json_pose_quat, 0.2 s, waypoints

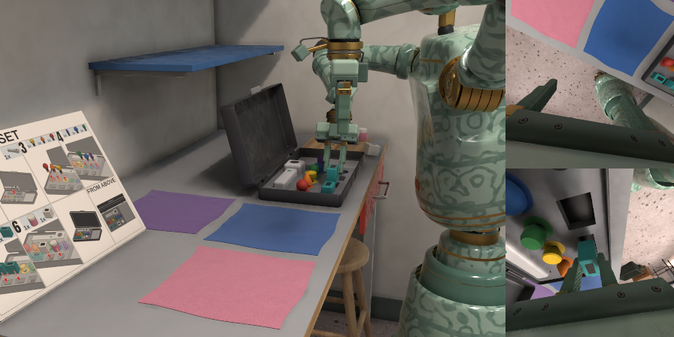R 382 14 69, 9 42 -90, -98 21 0, 28. L 383 376 267, 0 0 -100, 0 -100 0, 110. Base. Camera 438 1433 469, 11 -96 -27, -99 -11 -1
{"right": {"position": [0.382, 0.014, 0.069], "rotation": [0.173, -0.615, 0.757, 0.137], "gripper": 0.028}, "left": {"position": [0.383, 0.376, 0.267], "rotation": [0.000, -1.000, -0.001, 0.000], "gripper": 0.110}, "base": [0.000, 0.000, 0.000]}

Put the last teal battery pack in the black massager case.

{"right": {"position": [0.382, 0.013, 0.067], "gripper": 0.021}}
